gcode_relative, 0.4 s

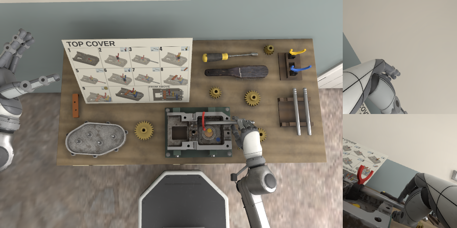R 460 -175 65, 69 28 -67, 70 -1 71, 12, tips 15 31 134, 17 71 135, 7 47 75, -11 45 67. L 548 349 509, 60 -80 9, -80 -60 3, 104, tips 9 10 133, 25 -112 135, 7 -113 135, -11 -113 131. Base. Camera 318 53 1051, 18 1 -98, -1 -100 -1

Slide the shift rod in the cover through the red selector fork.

T1 G91 G1 X1.8 Y-56.8 Z1.6
T1 M100 (middle) 0.0 0.3 2.3
T1 M100 (ring) 0.0 -0.2 1.3
T2 G91 G1 X0.1 Y-0.3 Z0.1
